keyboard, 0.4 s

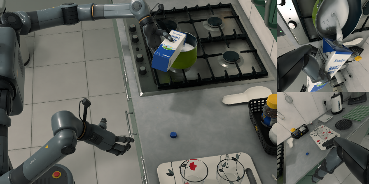R -106 1169 1005, 32 60 73, 74 33 -59, 96, tips 17 -13 122, 29 106 124, 6 107 125, -18 107 121. L 97 1168 1457, 60 -7 -80, 7 -99 13, 62, tips 17 -7 124, 27 -86 125, 6 -85 125, -16 -84 121. Camera 1379, -2 70 72, 100 3 0

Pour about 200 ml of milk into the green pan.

L> w1 x15
